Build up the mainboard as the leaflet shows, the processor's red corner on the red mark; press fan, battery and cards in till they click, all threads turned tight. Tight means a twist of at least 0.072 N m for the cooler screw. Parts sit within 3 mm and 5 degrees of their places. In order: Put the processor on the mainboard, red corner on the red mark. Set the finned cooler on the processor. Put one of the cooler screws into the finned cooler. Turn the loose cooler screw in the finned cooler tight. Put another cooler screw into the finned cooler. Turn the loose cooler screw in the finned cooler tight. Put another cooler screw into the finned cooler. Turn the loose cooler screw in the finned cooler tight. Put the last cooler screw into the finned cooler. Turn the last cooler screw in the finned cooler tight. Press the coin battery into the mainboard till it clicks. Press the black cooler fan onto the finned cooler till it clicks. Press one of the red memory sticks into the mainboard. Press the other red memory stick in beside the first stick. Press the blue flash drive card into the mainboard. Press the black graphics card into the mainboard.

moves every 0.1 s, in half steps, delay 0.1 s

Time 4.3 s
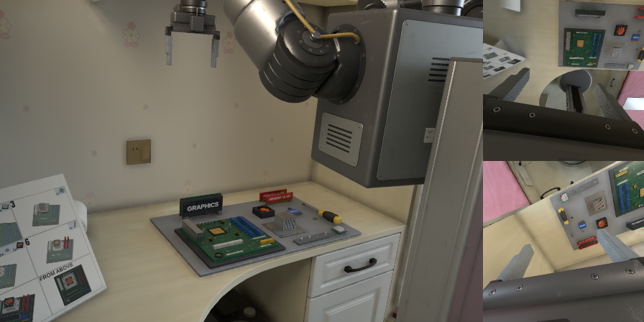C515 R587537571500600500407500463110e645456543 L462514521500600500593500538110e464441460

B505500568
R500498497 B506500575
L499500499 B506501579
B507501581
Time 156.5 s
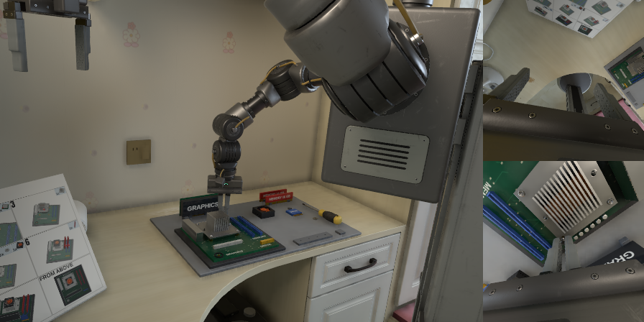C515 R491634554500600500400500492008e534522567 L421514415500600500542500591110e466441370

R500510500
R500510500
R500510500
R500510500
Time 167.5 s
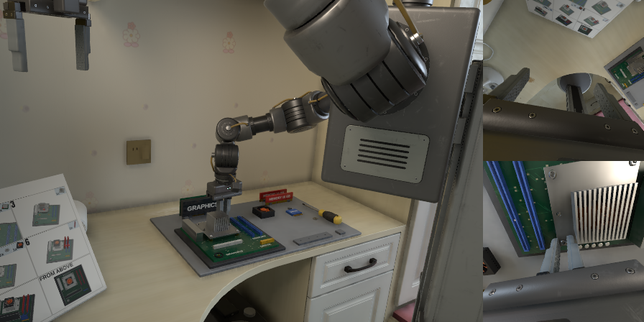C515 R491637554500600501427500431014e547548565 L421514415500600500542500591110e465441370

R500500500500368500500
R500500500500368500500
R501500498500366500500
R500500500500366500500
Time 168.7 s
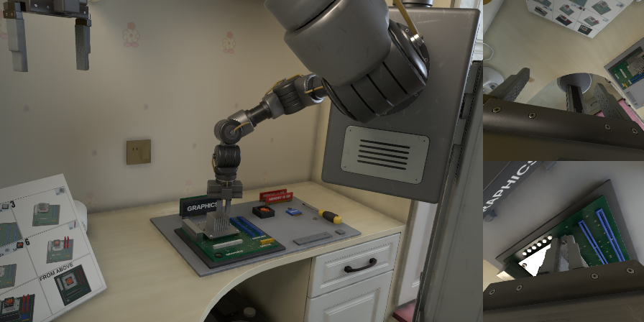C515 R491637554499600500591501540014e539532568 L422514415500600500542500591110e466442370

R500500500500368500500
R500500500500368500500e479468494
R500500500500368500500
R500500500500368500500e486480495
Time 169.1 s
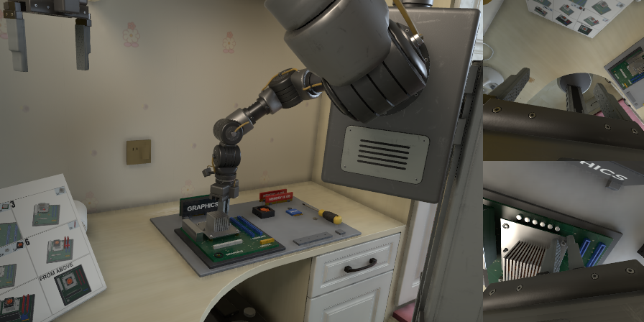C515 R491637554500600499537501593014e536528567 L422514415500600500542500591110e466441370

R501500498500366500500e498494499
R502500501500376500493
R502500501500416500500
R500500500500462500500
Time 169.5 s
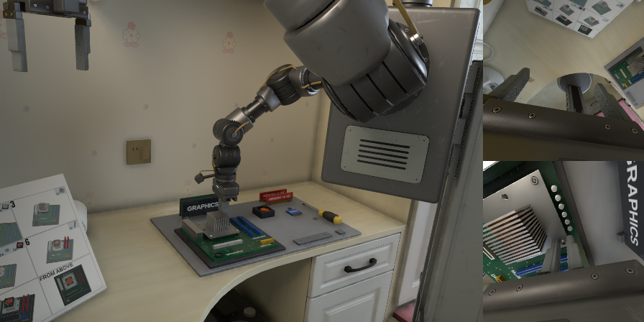C515 R491637554500600500450501587008e533524566 L422514415500600500542500591110e465441370

hold
R500500500500508500500
R500500500500552500497
R500500500500598500500
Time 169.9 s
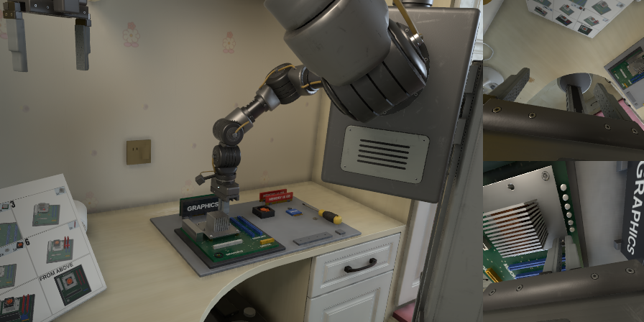C515 R491637554500600500450501587008e533524566 L421514415500600500542500591110e465441370

R500500500500626500500
R500500500500630500500
R499500502500630500500
R499500502500634500500
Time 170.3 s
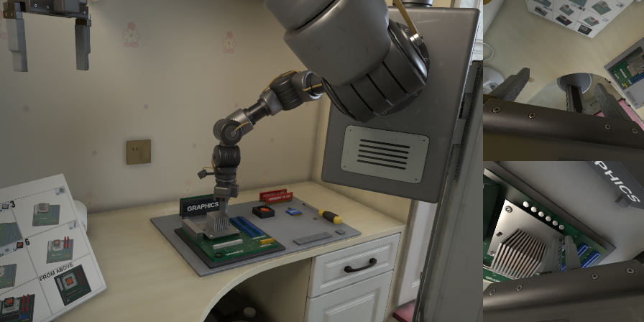C515 R491637554500600499530501596008e537529568 L421514415500600500542500591110e465441370

R499500502500634500500
R499500502500632503500
R499500502500632503500
R499500502500634500500e514524498
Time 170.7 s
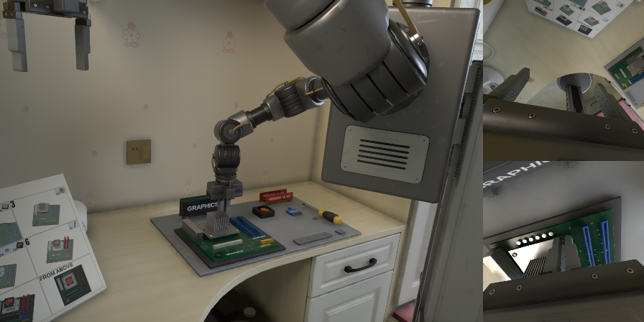C515 R491637554499600500597501526008e542537568 L421514415500600500542500591110e466441370

R499500502500634500500
R499500502500632500500
R499500502500634500500
R499500502500634500500
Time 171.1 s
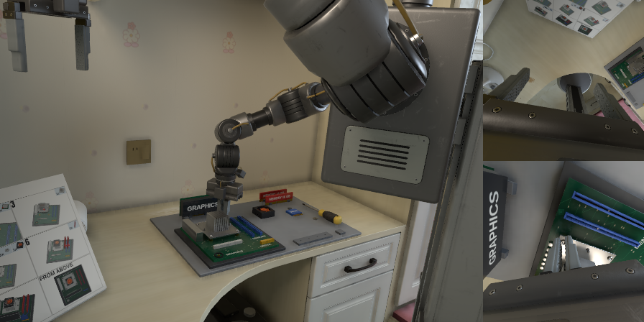C515 R491637554499600500587501450008e544541568 L421514415500600500542500591110e466441370

R500500500500634500500e509520494
R500500500502632501500
R500500500500632500500
R500500500500634500500e506514495
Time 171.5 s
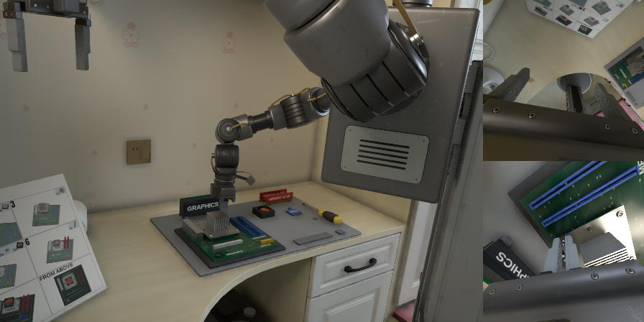C515 R491637554500600501515501401008e545545566 L421514415500600500542500591110e466441370

R500500500500632500500
R500500500500632500500e505510496
R500500500500634500500
R500500500500624500500
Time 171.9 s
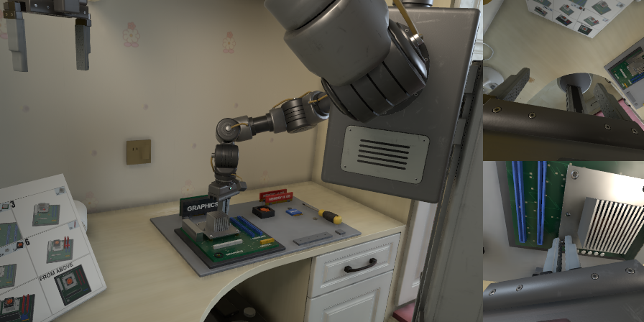C515 R491637554500600500432500427008e546548565 L421514415500600500542500591110e465441370

R500500500500584500500
hold
hold
R500500500500500500500
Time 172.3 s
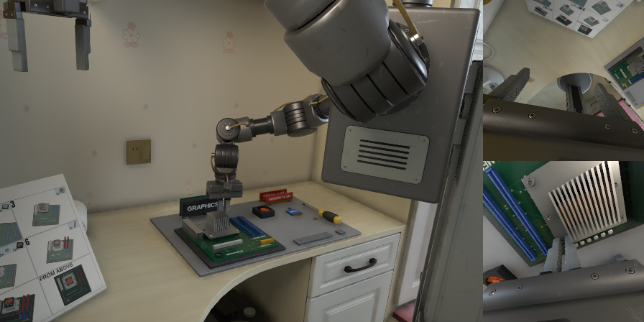C515 R491637554500600500406500467008e547551564 L421514415500600500542500591110e466441370

hold
hold
R500500500500500500506
hold
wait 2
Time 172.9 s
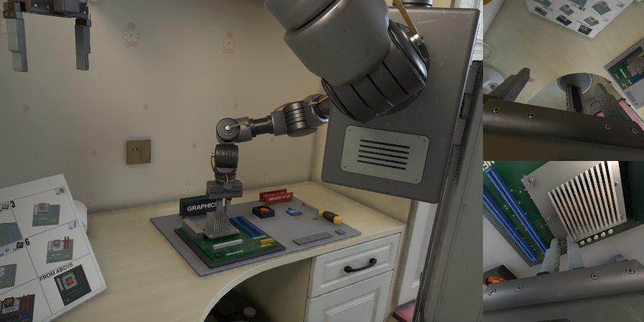C515 R491637554500600500406500467014e547551564 L421514415500600500542500591110e466442370

R500500500500472500500
R500500500500426500500
R500500500500386500500
R500500500502370501500e493474512
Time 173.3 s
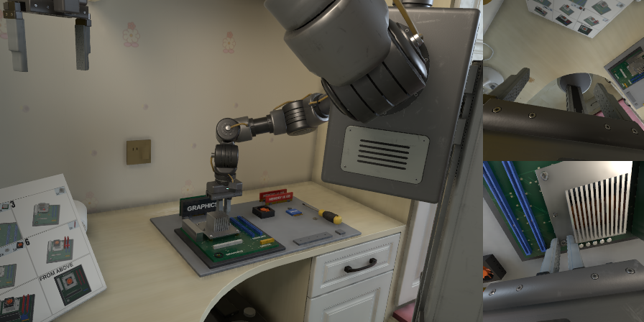C515 R491637554500600500420500440014e547550564 L421514415500600500542500591110e466442370

R501500498502368501500
R503500500500368500500
R502500501500368500500
R500500500500366500500
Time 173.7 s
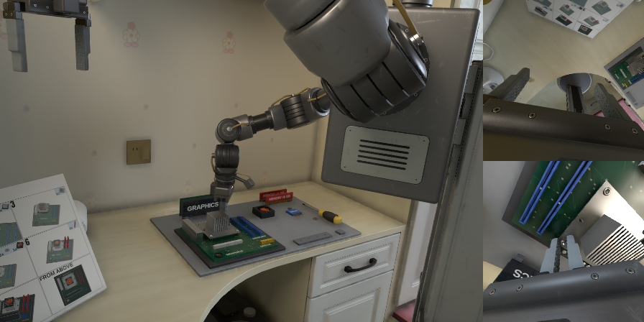C515 R491637554500600500496500400014e546545566 L421514415500600500542500591110e466442370

R500500500500366500500
R500500500500368500500e485470506
R500500500502370501500
R500500500502368501500
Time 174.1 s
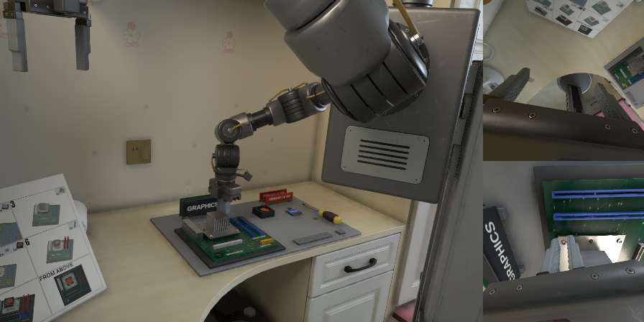C515 R491637554499600500583501444014e543539568 L421514415500600500542500591110e466442370

R500500500500368500500
R502500501500368500500
R500500500500368500500e483470500
R500500500500368500500
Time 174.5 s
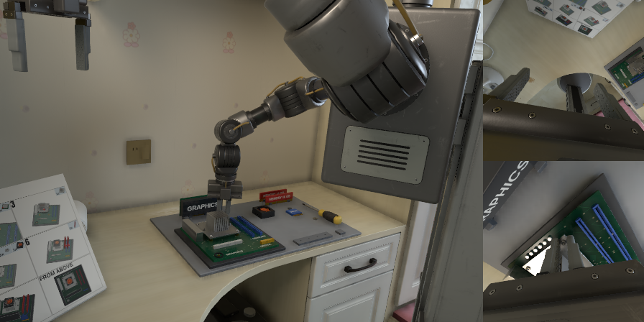C515 R491637554499600500598501519014e541536568 L421514415500600500542500591110e466442370

R500500500500366500500
R500500500500368500500
R500500500500368500500
R499500502500368500500e479468494
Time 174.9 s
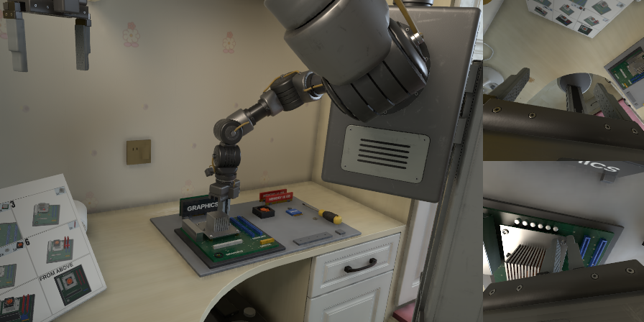C515 R491637554500600500537500593014e537529567 L422514415500600500542500591110e465441370

R499500502500366500500
R500500500500368500500e488484496
R498500499500396500493
R500500500500444500500
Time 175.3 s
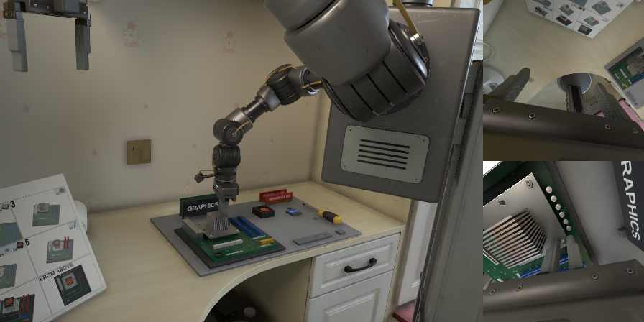C515 R491637554500600500461500592014e534525567 L421514415500600500542500591110e465441370

R500500500500480500500
hold
hold
R500500500500502500497
R500500500500528500500
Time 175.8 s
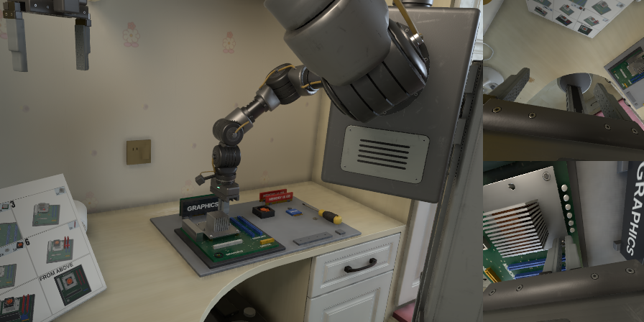C515 R491637554500600500447500585008e533524566 L421514415500600500542500591110e465441370

R500500500500574500500
R500500500499612502500
R500500500499630502500
R500500500500632500500
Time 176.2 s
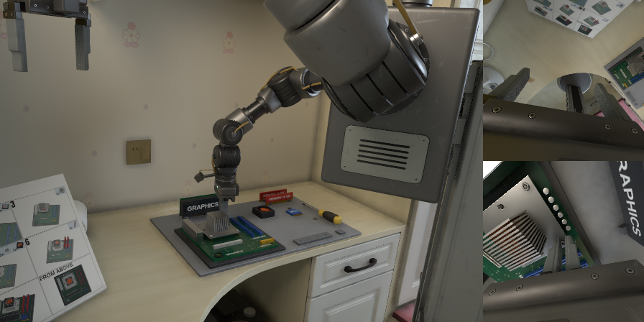C515 R491637554500600500486500599008e536527567 L421514415500600500542500591110e465441370

R500500500498634499500
R500500500499632502500
R500500500499632502500
R500500500500634500500
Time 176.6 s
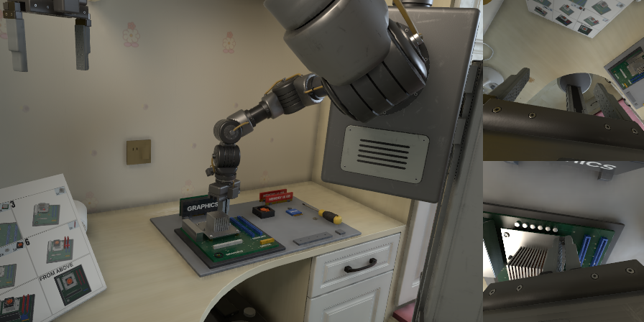C515 R491637554499600500576501565008e541535568 L421514415500600500542500591110e465441370

R500500500500634500500
R500500500500634500500
R500500500499632502500e514524498
R500500500499632502500
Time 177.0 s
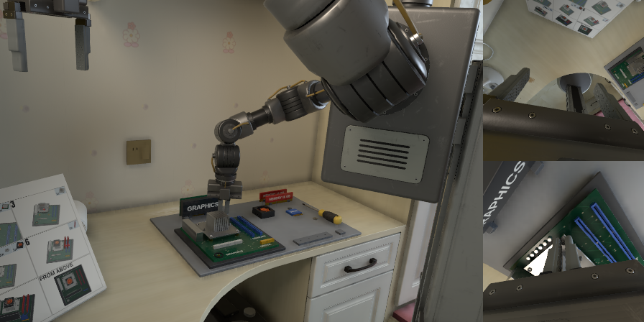C515 R491637554499600500600501492008e543539568 L421514415500600500542500591110e465441370

R500500500500632500500
R500500500500634500500
R500500500500632500500
R500500500500632500500
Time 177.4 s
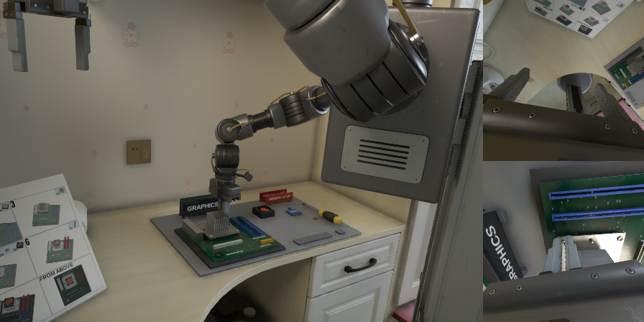C515 R491637554500600500556501417008e545544567 L421514415500600500542500591110e466441370

R500500500500634500500e506514495
R500500500500632500500e501504498
R500500500500632500500e496492502
R499500502500634500500
